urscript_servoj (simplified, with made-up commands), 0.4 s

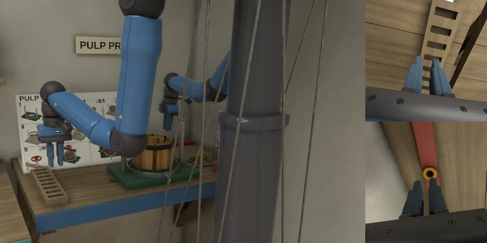R joints 0 35 59 -1 -85 -84, 679 -223 834, 17 -2 -98, -98 10 -17, 14. L joints 25 -1 114 0 -113 -25, 388 357 843, 0 0 -100, 0 100 0, 18. Torso joints 675. Base. Camera -803 650 1270, 82 -53 -23, -53 -85 5
right: servoj([0.0052, 0.6185, 1.0338, -0.0175, -1.4772, -1.4737])
right: rq_move(216)
left: servoj([0.4337, -0.0110, 1.9841, 0.0034, -1.9769, -0.4303])
left: rq_move(207)
set_torso([0.675])
set_base([0.000, 0.000, 0.0000])

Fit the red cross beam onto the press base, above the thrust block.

right: servoj([0.0050, 0.6269, 0.9315, -0.0177, -1.3835, -1.4719])
right: rq_move(129)
left: servoj([0.4336, -0.0110, 1.9812, 0.0034, -1.9745, -0.4302])
set_base([0.000, 0.000, -0.0001])
